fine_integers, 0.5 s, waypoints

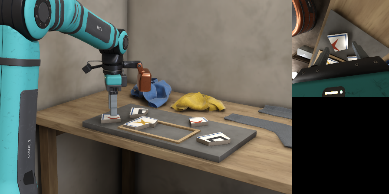R 633 242 62, 0 0 -100, 65 76 0, 72. Camera -461 -848 532, 73 63 -27, 66 -75 2
63255,24195,6158,-10910,-29453,-4,7229

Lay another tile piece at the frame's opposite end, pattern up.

63242,24130,4064,-10899,-29455,-9,7229
